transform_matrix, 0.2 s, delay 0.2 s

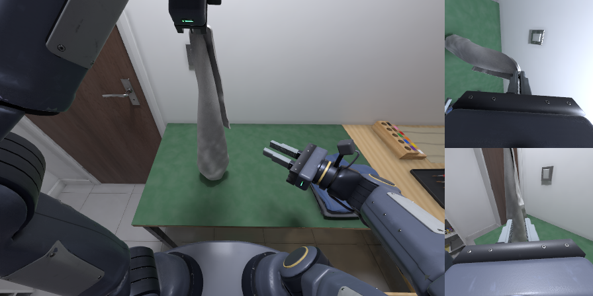R 339 -133 1127, 65 75 -10, 76 -65 0, 26. L 449 45 1378, 75 -1 -67, 67 -4 75, 3. Base. Head 0 49. Camera 49 0 1462, 66 0 -75, 0 -100 0
right matrix: 0.067 0.756 0.651 0.339 0.079 -0.654 0.752 -0.133 0.995 0.001 -0.103 1.127; gripper: 0.026
left matrix: 0.034 0.666 0.746 0.449 0.999 -0.043 -0.007 0.045 0.027 0.745 -0.666 1.378; gripper: 0.003
base: 0.000 0.000 0.000
head: 0.000 0.851

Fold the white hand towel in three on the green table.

left matrix: 0.032 0.665 0.746 0.449 0.999 -0.040 -0.007 0.045 0.025 0.745 -0.666 1.379; gripper: 0.001
